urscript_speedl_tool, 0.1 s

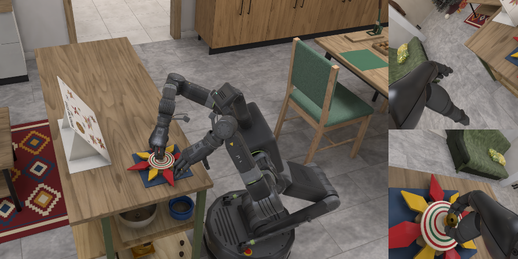R -87 1253 1340, 0 100 0, -29 0 -96, 24, tips 15 27 124, 24 66 125, 6 66 125, -10 40 60, -21 40 54. L 43 1020 1020, 0 100 0, 98 0 21, 96, tips 15 12 123, 21 -106 124, 4 -106 125, -13 -107 122, -28 -104 102. Base. Camera 2103, 3 63 77, 100 -5 0

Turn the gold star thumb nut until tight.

speedl(in_tool([0.000, 0.000, 0.000, 0.02, -0.01, 1.84]), a=5) # right
rq_move(230) # right
set_thumb([0.000, 0.000, 0.000]) # right
set_index([0.000, 0.000, 0.000]) # right
set_middle([0.000, 0.000, 0.000]) # right
set_ring([0.000, 0.000, 0.000]) # right
set_little([0.001, 0.004, -0.010]) # right
speedl(in_tool([-0.002, -0.003, 0.002, 0.00, 0.00, 0.00]), a=5) # left
rq_move(0) # left
set_thumb([0.000, 0.000, 0.000]) # left
set_index([0.000, 0.000, 0.000]) # left
set_middle([0.000, 0.000, 0.000]) # left
set_ring([0.000, 0.000, 0.000]) # left
set_little([0.000, 0.000, 0.000]) # left
set_base([0.000, 0.000, 0.00])
